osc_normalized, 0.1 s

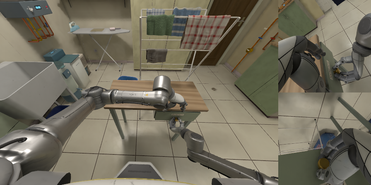R 484 -279 715, 96 -20 -17, 0 64 -77, 16, tips 15 31 134, 26 66 135, 7 60 135, -11 56 130. L 451 -203 896, 1 0 -100, -16 99 0, 100, tips 9 7 134, 25 -109 136, 7 -109 135, -12 -109 131. Base. Camera 134 0 1386, 69 2 -73, 3 -100 0

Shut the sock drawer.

[0.000, 0.000, 0.000, 0.000, 0.000, 0.000, 0.68, 0.000, 0.000, 0.000, 0.000, 0.000, 0.000, 0.000, 0.007, 0.000, 0.003, 0.007, 0.000, 0.000, 0.103, 0.032, -0.001, -0.001, 0.061, -0.92, 0.000, 0.000, 0.000, 0.000, 0.000, 0.000, 0.000, 0.000, 0.000, 0.000, 0.000, 0.000, 0.000, 0.000, 0.000]
